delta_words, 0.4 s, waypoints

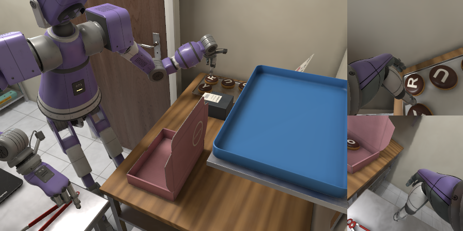R -350 663 463, 0 100 0, 89 0 -46, 58, tips 15 -3 125, 15 97 125, 6 43 74, -10 40 66. L 184 721 1322, 0 100 -1, -20 -1 -98, 85, tips 15 3 125, 23 -97 125, 7 -97 125, -10 -40 66. Base. Camera 818, -3 62 79, 100 4 0

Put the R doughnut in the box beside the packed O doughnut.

R right 0 close 1t500501500i500499500m500500500r500500499 L right 3 down 16 away 12 ccw 3 close 1t500500500i500499500m500500500r500500500 B500500500
